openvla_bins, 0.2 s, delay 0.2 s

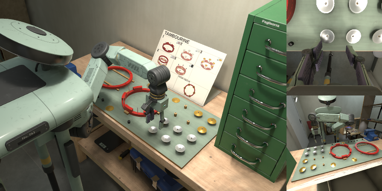R 54 116 1184, -2 79 62, 71 44 -54, 54. Base. Camera 929, 1 -79 -62

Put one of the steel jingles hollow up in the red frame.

156 145 111 128 127 127 114 128 128 128
